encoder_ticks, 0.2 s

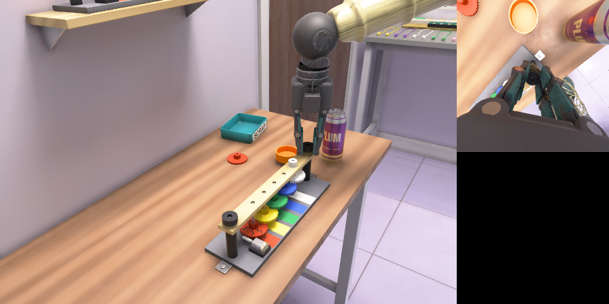R joints 139 33 49 107 -53 -73 -72, 681 -125 108, 0 0 -100, -81 -59 0, 22. Torso joints 398. Camera 294 456 488, 65 -57 -50, -69 -72 -6
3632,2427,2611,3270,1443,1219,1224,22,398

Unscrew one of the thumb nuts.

3593,2452,2665,3270,1407,1183,948,0,399
